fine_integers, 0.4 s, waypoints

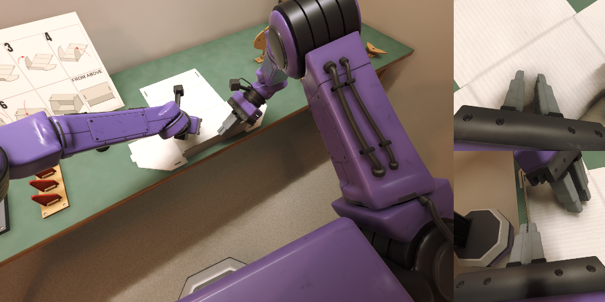R 505 -193 49, -10 76 -65, 99 14 1, 1. L 590 -119 20, 48 -36 -80, -60 -80 0, 20. Camera 113 -28 579, 51 -23 -83, -41 -91 0
50524,-19267,4869,-15677,-18051,-7330,94,58977,-11854,2008,26615,-8876,8927,1966

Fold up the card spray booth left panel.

50824,-19292,4651,-15643,-18056,-7318,0,55969,-5682,6527,27325,-6685,10063,1983
